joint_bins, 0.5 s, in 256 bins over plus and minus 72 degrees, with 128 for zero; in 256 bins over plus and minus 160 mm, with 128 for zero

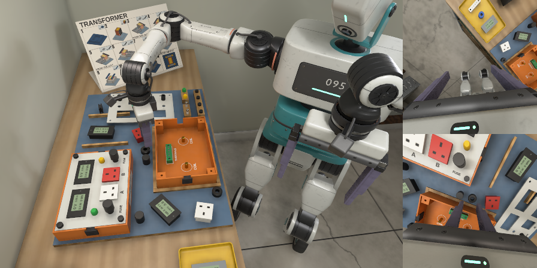R joints 67 92 -66 107 -89 91 57, 354 -487 91, -1 0 -100, -66 -75 0, 39. L joints 119 13 -92 80 -62 99 -111, 440 22 293, 0 0 -100, 0 -100 0, 128. Torso joints 318. Base. Camera 846 -59 771, -63 -29 -72, -45 89 4

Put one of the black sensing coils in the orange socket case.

124 128 125 125 126 121 124 78 128 128 128 128 128 128 128 255 128 128 128 128
